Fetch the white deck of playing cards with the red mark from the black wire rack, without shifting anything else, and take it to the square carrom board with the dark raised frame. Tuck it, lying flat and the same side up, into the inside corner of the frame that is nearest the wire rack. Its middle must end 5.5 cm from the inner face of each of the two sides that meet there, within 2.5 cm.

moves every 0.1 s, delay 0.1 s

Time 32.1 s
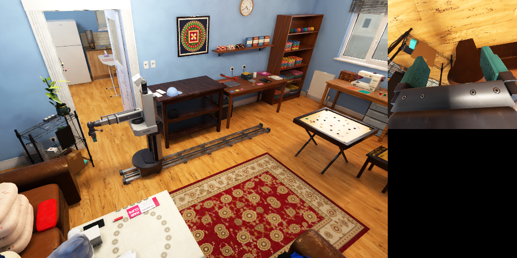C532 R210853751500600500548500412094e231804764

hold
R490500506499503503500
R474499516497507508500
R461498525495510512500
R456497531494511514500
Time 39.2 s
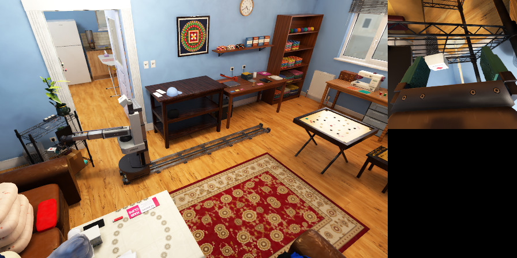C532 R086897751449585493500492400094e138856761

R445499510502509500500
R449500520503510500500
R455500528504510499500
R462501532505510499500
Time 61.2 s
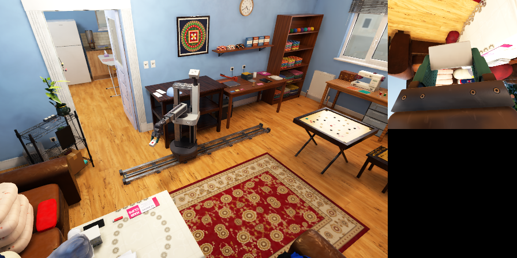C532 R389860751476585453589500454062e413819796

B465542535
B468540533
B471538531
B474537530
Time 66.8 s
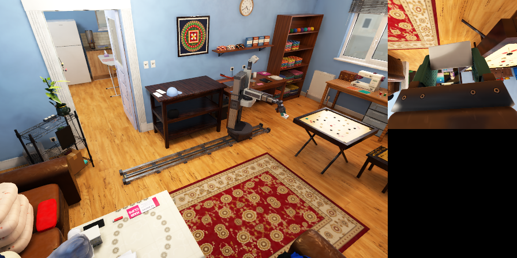C532 R833860924537585462571500570062e798819960

B519531525
B518528523
B517524520
B515520517
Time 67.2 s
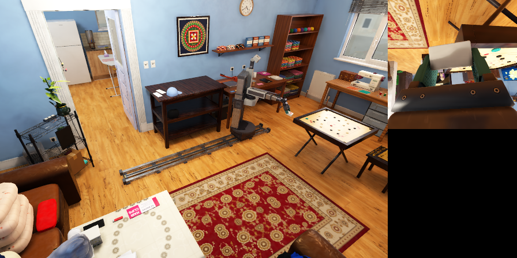C532 R856860942540585465565500576062e817819975

B512517515
B510514512
B508510509
B505507506
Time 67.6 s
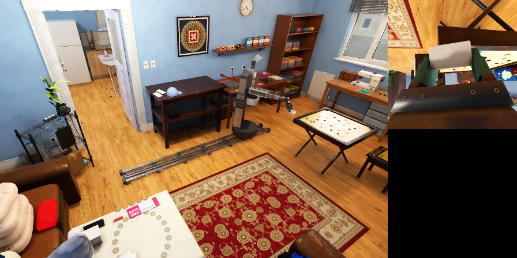C532 R868860952542585467562500578062e829819983

hold
hold
hold
hold
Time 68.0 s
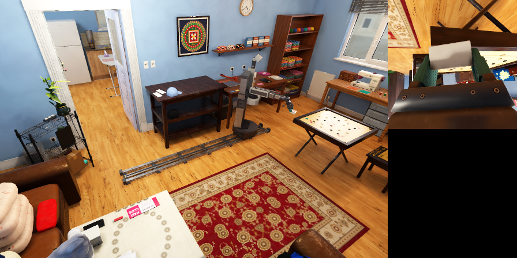C532 R871860954542585468561500579062e831819986

hold
R511499489499504499500
R523497477497509499500
R533496468496512499500
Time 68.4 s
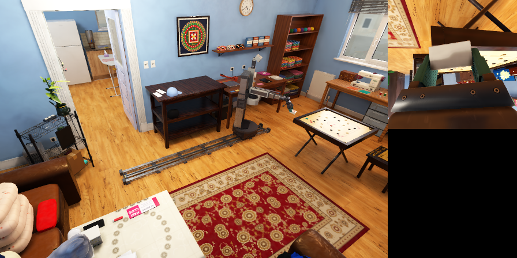C532 R872860953542585467562500578062e832819985

R536495466495513498500
R538494466495513497500
R540494467494514496500
R540492468494513495500
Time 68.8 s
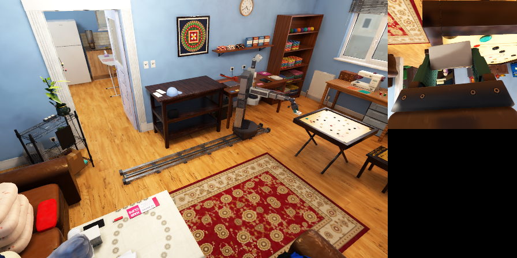C532 R886858940537581455575502566062e848819977

R538492470494512495500
R534492474495510495500
R528493480495508496500
R517495489
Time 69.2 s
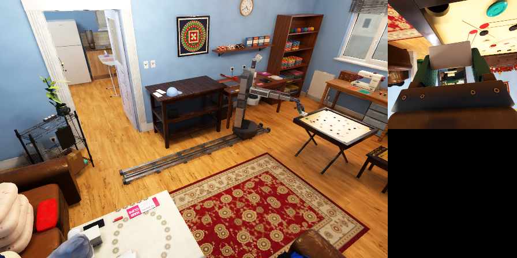C532 R902855928533576444585502552062e865819970

hold
R500499500500500499500
hold
hold
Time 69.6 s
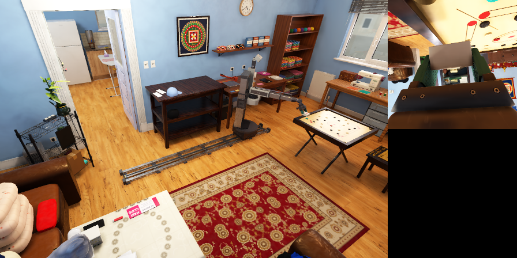C532 R906854925533573440587501549062e869819968

R500502500
R500507500e501508500
R500516500e501516500
R500524500e501522499
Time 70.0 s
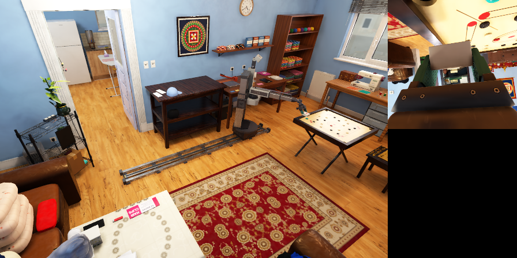C532 R906855925533573441587501549062e869820968

R500530500e502525498
R500530500499500500500e502524498
R500528500e501524499
R500528500e501524500
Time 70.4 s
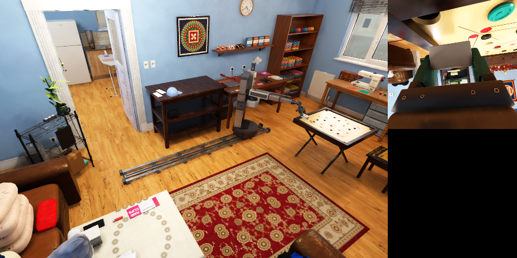C532 R906866925532574442587501549062e870829968

R500527500e500524500
R500524500e500524501
R500518500e499521502
hold
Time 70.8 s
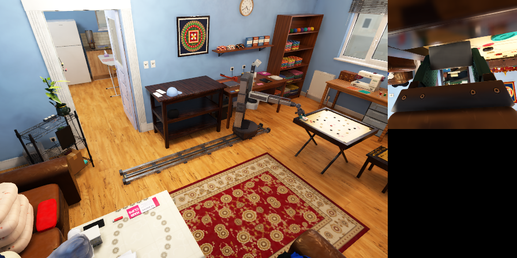C532 R906875925532574441587501549062e870839968

hold
hold
hold
hold
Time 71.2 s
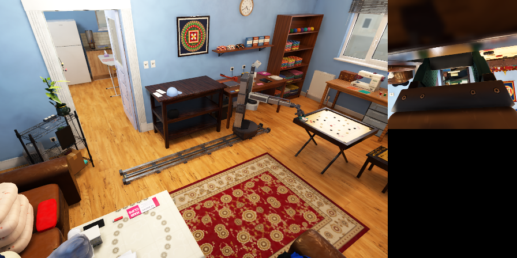C532 R906878925533573440587501549062e869842968

R500500500500500500512
hold
hold
hold
hold
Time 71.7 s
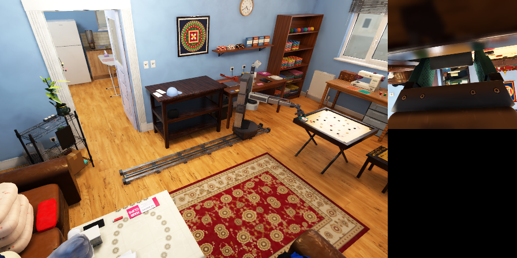C532 R906878925533573440587501549074e869842968

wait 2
R500496500e500495500
R500488500e500488500
R500479500e500480501
R500472500e499476502
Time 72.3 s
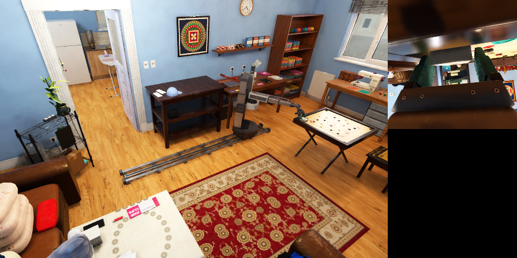C532 R906875925533573440587501549074e869840968

R500469500e498476503
R500471500e499476502
R500471500e499476501
R500472500e500476501
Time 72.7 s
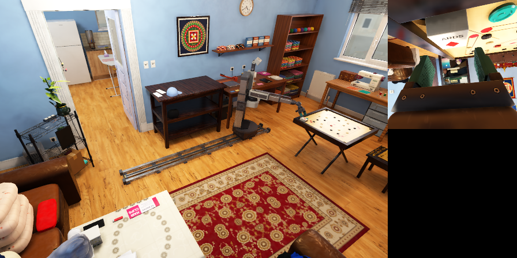C532 R906864925533572439587501549074e869830969

R500473500e500476500
R500475500e500476499
R500481500e501478498
R500489500e501487498
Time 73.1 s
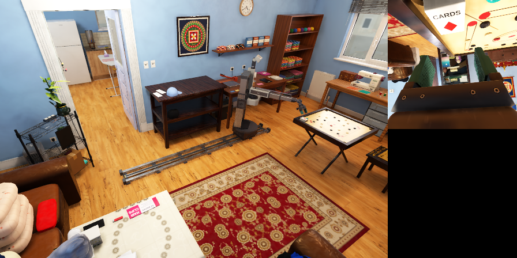C532 R906854925533573440587501549074e869820969

hold
hold
hold
hold
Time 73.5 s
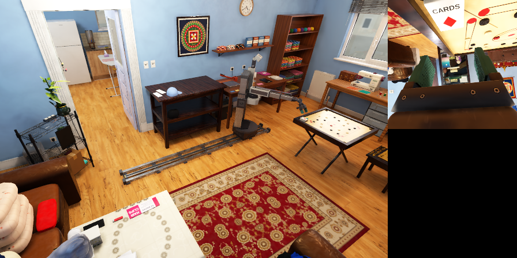C532 R906853925533573440587501549074e869817968

hold
hold
hold
hold
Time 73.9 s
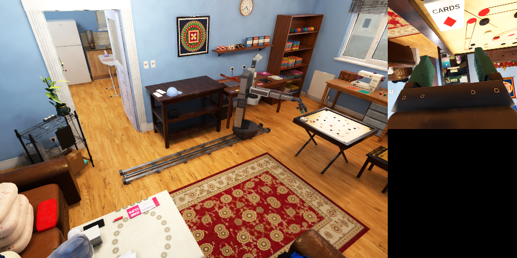C532 R906853925533573440587501549074e869817968

hold
hold
hold
hold
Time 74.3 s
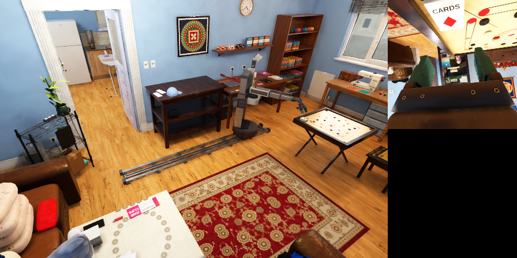C532 R906853925533573440587501549074e869817968

done
